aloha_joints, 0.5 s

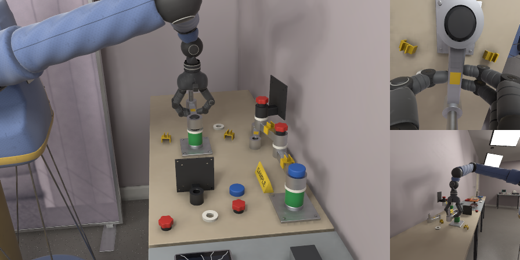R joints 111 20 -112 110 -66 14 5, 688 22 96, -1 6 -100, -100 10 1, 20, tips 0 -22 158, 15 21 160, -15 21 160. Torso joints 650. Base. Camera 447 -1354 712, 16 88 -44, 98 -19 -3
[1.937, 0.352, -1.950, 1.918, -1.159, 0.244, 0.084, 0.13, 0.000, -0.022, 0.158, 0.015, 0.021, 0.160, -0.015, 0.021, 0.160, 0.650, 0.000, 0.000, 0.000]

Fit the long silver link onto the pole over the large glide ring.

[1.922, 0.356, -1.953, 1.920, -1.149, 0.227, 0.082, 0.03, 0.000, -0.011, 0.152, 0.015, 0.011, 0.155, -0.015, 0.010, 0.155, 0.650, 0.000, 0.000, 0.000]
